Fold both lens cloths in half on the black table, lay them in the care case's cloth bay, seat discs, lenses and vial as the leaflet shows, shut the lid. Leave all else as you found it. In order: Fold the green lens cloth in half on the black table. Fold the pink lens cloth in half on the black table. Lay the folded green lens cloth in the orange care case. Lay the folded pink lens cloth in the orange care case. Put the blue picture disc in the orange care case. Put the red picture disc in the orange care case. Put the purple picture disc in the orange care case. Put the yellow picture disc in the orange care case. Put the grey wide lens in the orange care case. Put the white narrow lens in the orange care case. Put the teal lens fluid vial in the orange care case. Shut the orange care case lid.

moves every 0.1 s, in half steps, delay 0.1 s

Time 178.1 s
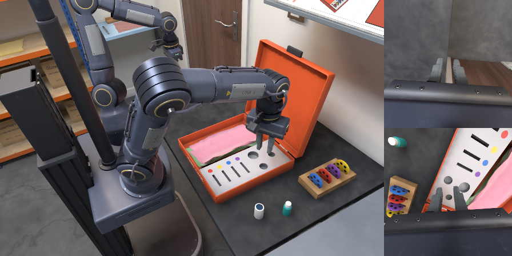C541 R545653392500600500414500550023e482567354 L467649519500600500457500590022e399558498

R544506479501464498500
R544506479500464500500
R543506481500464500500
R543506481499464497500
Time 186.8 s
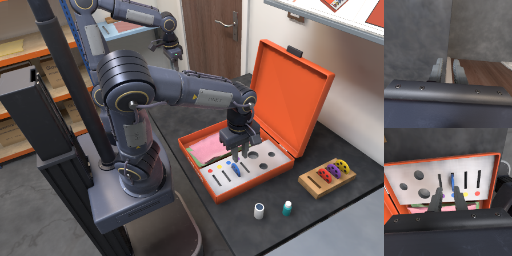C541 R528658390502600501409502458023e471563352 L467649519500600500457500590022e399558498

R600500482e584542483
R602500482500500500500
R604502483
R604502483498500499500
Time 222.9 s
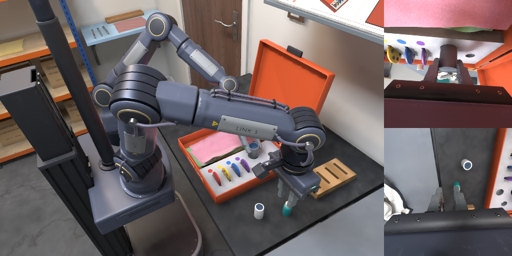C541 R545647343500600500457500590023e470565348 L538668406531570436590500543034e467583482

L496520503
L496514503
L496506503
hold
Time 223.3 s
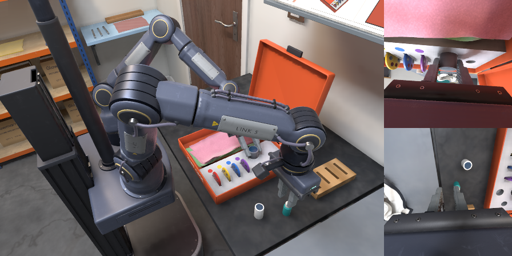C541 R545647343500600500457500590023e470565348 L538671406531570435590500543034e468585483

hold
R499498502500500500523 L498502504502500501513
hold
R497498501
hold
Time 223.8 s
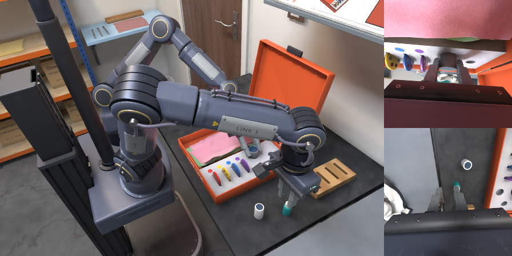C541 R545647343500600500457500590023e471565348 L538671406530570436590500543038e468585482

hold
hold
hold
hold
R493504505 L497488501
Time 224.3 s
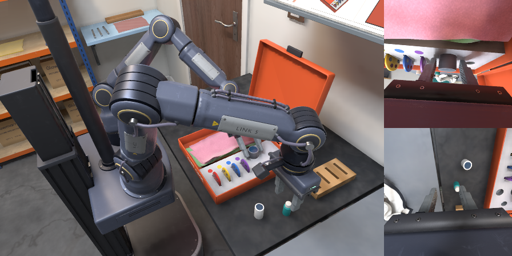C541 R545647343500600500457500590046e471565348 L538672407530571436590500543047e468585482

R483516512 L497468501
R470530521 L497448501
R458544533 L496432503500498500500
R453552537 L482438523500492504500
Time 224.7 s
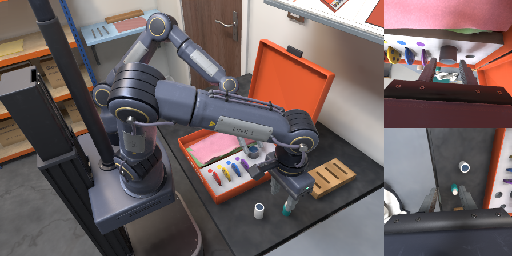C541 R541653347500600500457500590046e468563349 L538664407530571436590500543047e463580481

R454556536 L461456557504480511500
R465550527499502497500 L447476583506472516500
R479540516 L440486591505470518500
R489524508500500500500 L440492593507468519500
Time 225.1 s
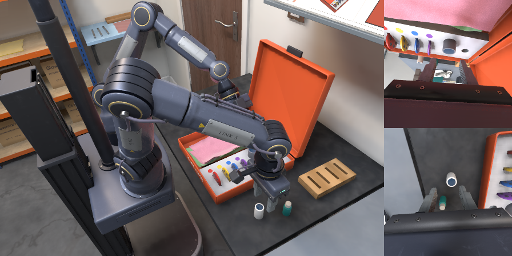C541 R533663353500600500457500590046e467563350 L531656417533574442584505554047e453571484

L439494595507466519500e423458503
L440494593507468517500e427464500
L436494596507468519500e427470505
L438494592507470519500
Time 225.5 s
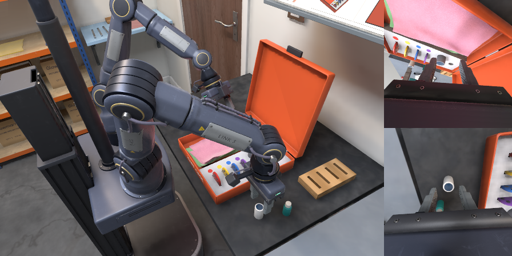C541 R532667354500600500457500590046e468563350 L518655437536581454567512573047e436562486

L436494596507468519500
L439494595507468519500
L436494596508468520500
L437494594508468520500
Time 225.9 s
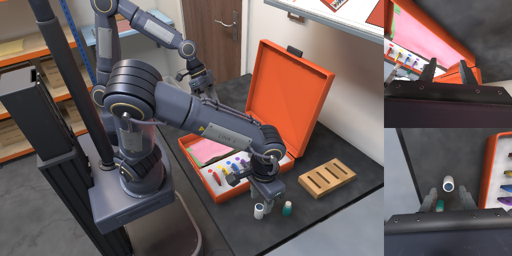C541 R532666354500600500457500590046e468563350 L505653458534587466546516587047e421558489

L438494592507468519500
L437494594507468519500
L435492593507468519500
L434492595508468520500
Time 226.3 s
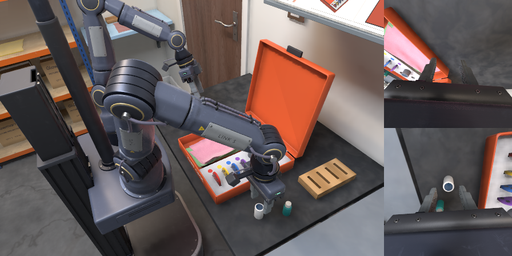C541 R532666354500600500457500590046e468563350 L492652478529593477521517596047e408557492

L434494595508468520500
L434494595508468520500
L434492595508468520500
L435492593507468519500
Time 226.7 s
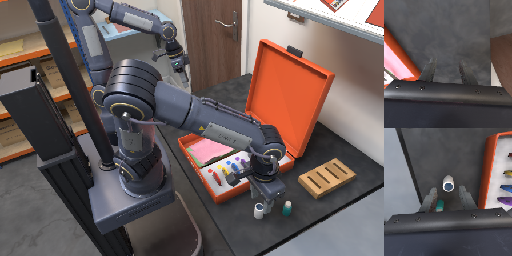C541 R532666354500600500457500590046e468563350 L478650498520597488495513599047e397558497

L435492593507468519500
L435492593508470520500
L439492586507472517500
L449492573506474514500
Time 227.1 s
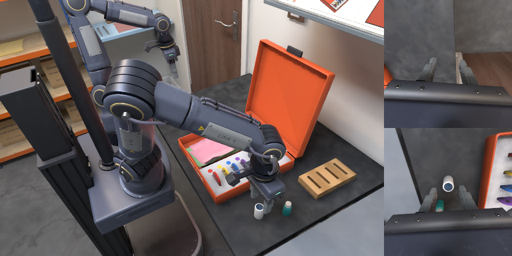C541 R532666354500600500457500590046e468563350 L465649518508600495471507595047e392559498

L463494553506482512500
L478496532503490508500
L489498513503496504500
hold
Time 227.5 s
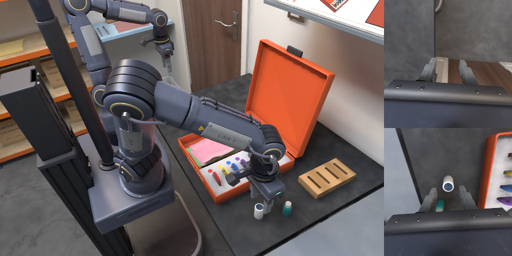C541 R532666354500600500457500590046e468563350 L457648529501600499458501591047e391559498

hold
hold
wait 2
R499500497
hold
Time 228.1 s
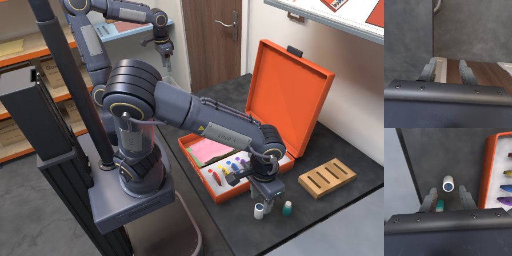C541 R532666354500600500457500590046e468563350 L457648530500600500457500590047e391559498

hold
hold
R499512502
R499526502
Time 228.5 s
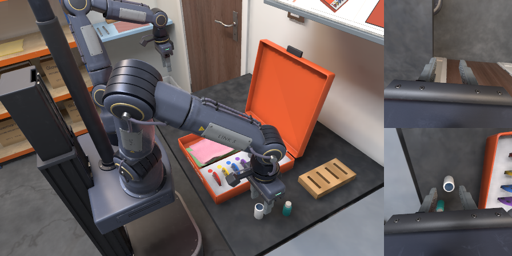C541 R532667354500600500457500590046e468563350 L457648530500600500457500590047e391559499

R497534501
R497536501e518514482
R497532501
R497524501
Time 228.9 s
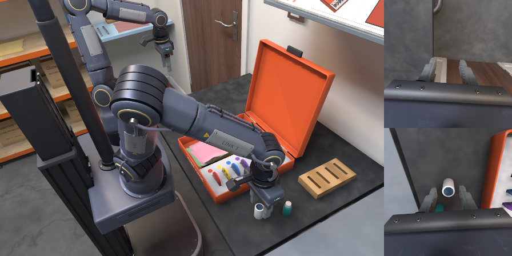C541 R532673354500600500457500590046e472566347 L457648530500600500457500590047e391559498

R499512502
L500500500
hold
hold
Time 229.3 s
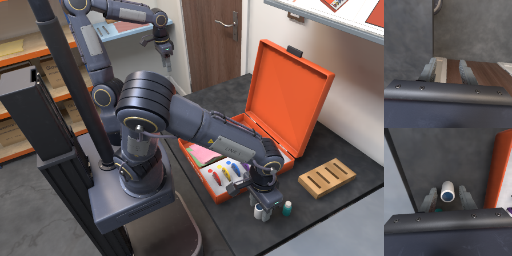C541 R532677354500600500457500590046e474567345 L457648530500600500457500590047e391559498

R497498501502500501460
R497498501502500501460
R498498499500500500460
hold
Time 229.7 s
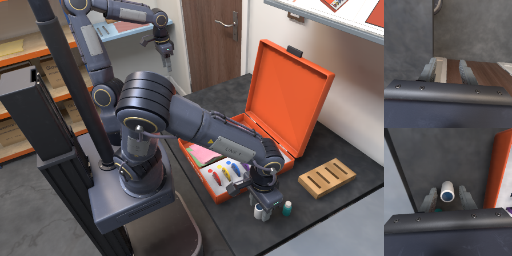C541 R532677354500600500457499590046e474567345 L457648530500600500457500590047e392559498

R498498499501500498466
hold
R498496499
R498480499
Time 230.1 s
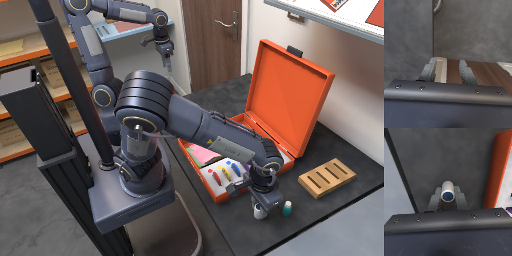C541 R532677354500600501457500590025e473567345 L457648530500600500457500590047e392559498

R498460499
R499440502
R501428507
R506434529
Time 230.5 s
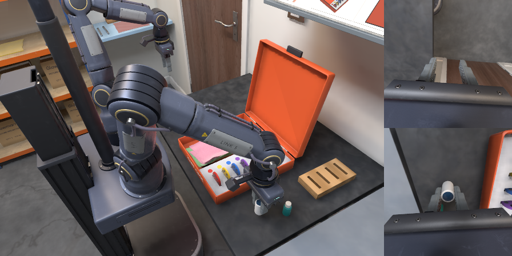C541 R532669354501600501457500590025e469564348 L457648530500600500457500590047e392559498

R513446555
R519470580
R523490595
R524498598
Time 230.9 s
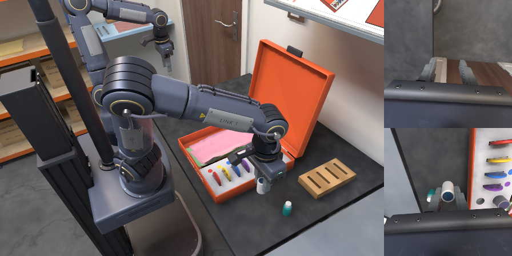C541 R535658365500600500457500590025e467563351 L457648530500600500457500590047e392559498

R526498599
R522502593
R519508580
R512524557e553526501
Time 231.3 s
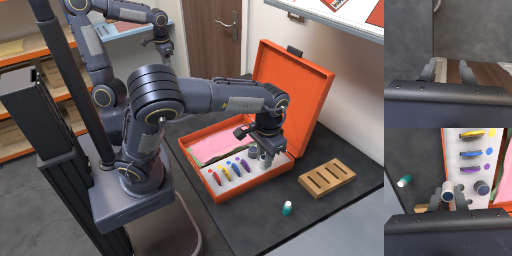C541 R541658388500600500457500590025e482568351 L457648530500600500457500590047e391559498

R508536530
R503540512
R500534504
R498520499
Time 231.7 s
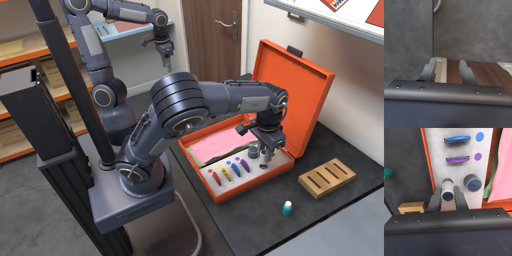C541 R543666395500600500457500590025e489572350 L457648530500600500457500590047e391559498

hold
hold
hold
R500504500499500502500
R500512500
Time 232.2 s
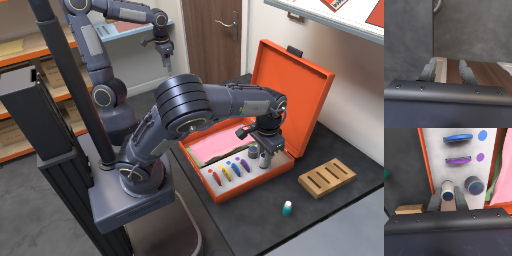C541 R543668395500600500457500590025e490573350 L457648530500600500457500590047e391559498

R500516500 L498498499
R500518500
R498522499
R498522499
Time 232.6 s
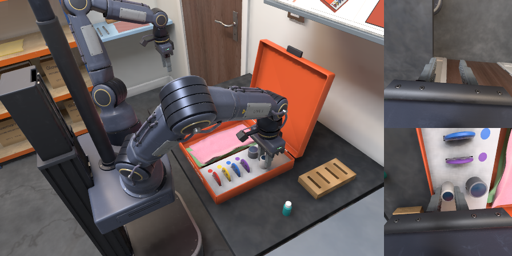C541 R544671395500600500457500590025e492574350 L457648530500600500457500590047e391559498

R498512499
hold
hold
R498502499500500500516
hold
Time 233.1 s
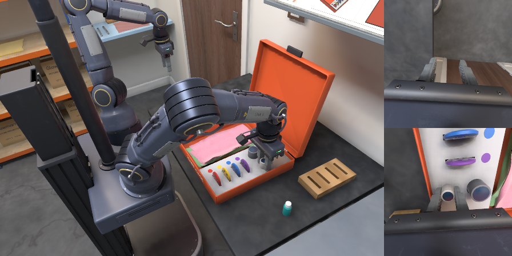C541 R544674395500600500457500590025e493575350 L457648530500600500457500590047e391559498

hold
hold
hold
hold
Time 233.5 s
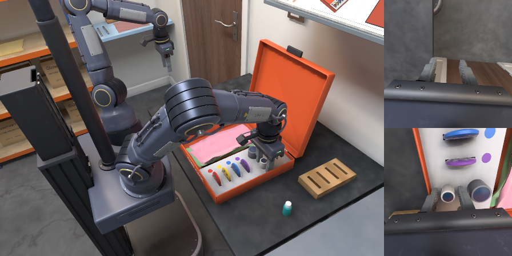C541 R544674395500600500457500590041e493575350 L457648530500600500457500590047e391559498

R498488499
R498472499
R500454500
R500442500
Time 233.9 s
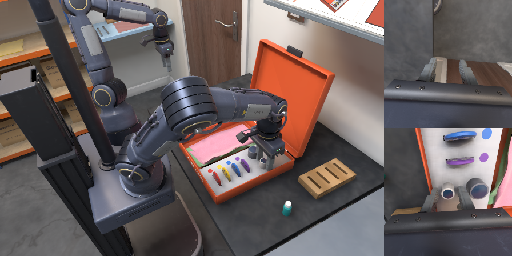C541 R544669395500600500457500590041e491573350 L457648530500600500457500590047e391559498

R502444481
R509456449
R516476421
R520492408
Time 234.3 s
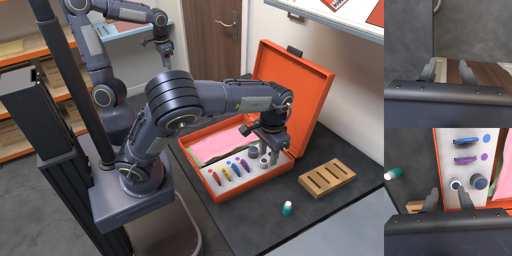C541 R546660385500600500457500590041e484570349 L457648530500600500457500590047e391559498

R522502404e489506477
R523504402e494510475
R520506408
R517508415
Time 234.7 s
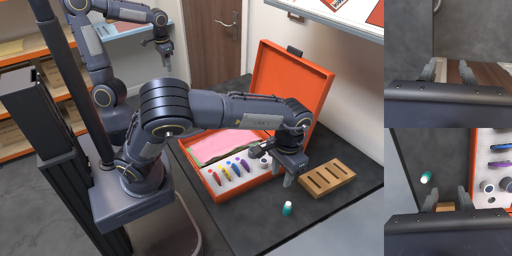C541 R550661367499600500457499590041e482571345 L457648530500600500457500590047e391559498

R514514434
R508522460
R502518481
R498508495
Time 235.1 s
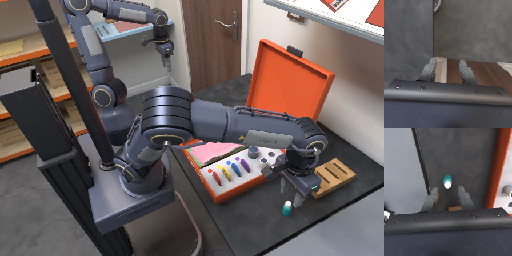C541 R553664355499600500457499590041e483573342 L457648530500600500457500590047e391559498

hold
hold
R497514501
R497528501
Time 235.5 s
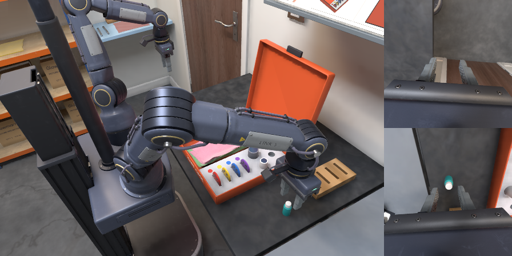C541 R553665354500600500457500590041e483573342 L457648530500600500457500590047e391559498

R497538501
R497540501
R496536503498498499500
R496526503
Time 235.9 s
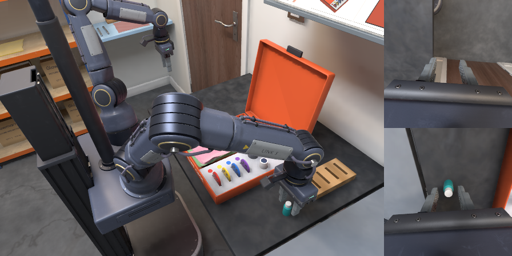C541 R553675355500600500457500590041e487576341 L457648530500600500457500590047e391559498

R497514501501500498500
hold
hold
hold
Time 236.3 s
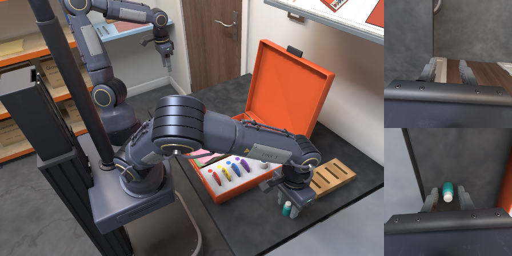C541 R553677355500600500457500590041e487577340 L457648530500600500457500590047e391559498

R497498501500500500460
hold
hold
hold
hold
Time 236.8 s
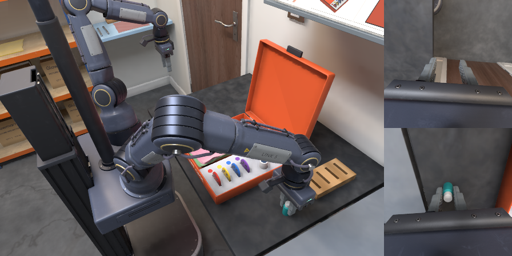C541 R552677355500600500457500590021e487577340 L457648530500600500457500590047e391559498

hold
R498496499
R500480500
R500460500
R497440501
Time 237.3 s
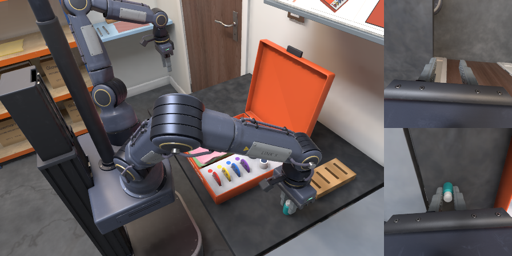C541 R553674355500600500457500590021e487576340 L457648530500600500457500590047e391559498

R497430507
R499434530
R499448557e494490513
R499468580e507498512
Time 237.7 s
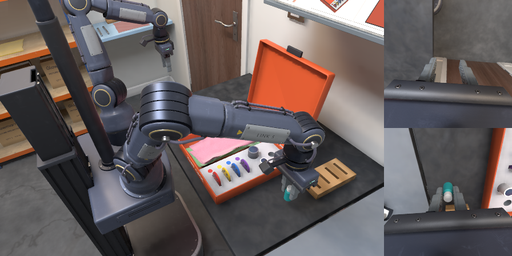C541 R553661359500600500457500590021e482572344 L457648530500600500457500590047e391559498

R497488594e522504515
R496498605
R497498603
R499498604
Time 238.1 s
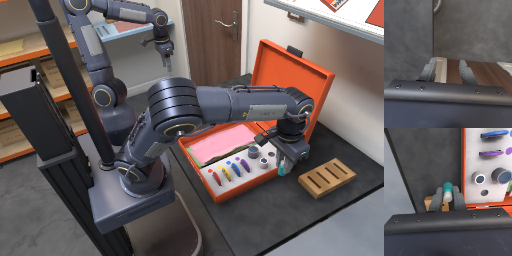C541 R553658383500600500457500590021e487572348 L457648530500600500457500590047e391559498

R500498602
R497504594
R498510583
R499524557
